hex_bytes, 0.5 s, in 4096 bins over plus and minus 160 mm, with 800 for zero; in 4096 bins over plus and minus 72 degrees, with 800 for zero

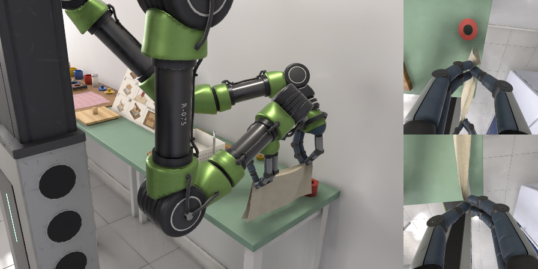R 156 482 840, 0 100 0, 65 0 -76, 0, tips 0 -10 145, 12 3 146, -12 4 147. L 310 482 970, 0 100 0, 65 0 -76, 0, tips 0 8 146, 12 -4 147, -12 -3 147. Base. Camera 631, 0 39 92, 100 -1 0

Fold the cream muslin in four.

8007CC895800800800FFF8008008008008008008008008008017BD88A800800800FFF800800800800800800800800800800800800
